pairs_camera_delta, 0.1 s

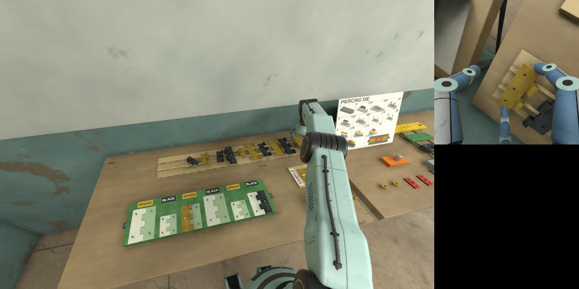R 509 -23 924, 30 62 72, -93 35 9, 106, tips 0 -59 148, 56 27 147, -55 27 147. Base. Head -12 46. Camera 1538, 0 -70 -72

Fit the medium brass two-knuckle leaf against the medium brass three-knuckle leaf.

position x=+0 y=-15 z=-15 grip=-15 thumb thumb_x=+0 thumb_y=+0 thumb_z=+0 index index_x=-15 index_y=-4 index_z=+1 middle middle_x=+15 middle_y=-3 middle_z=+0 | base forward=+0 left=+0 turn_left=+0.0 | head pan=+0.1 tilt=-0.1
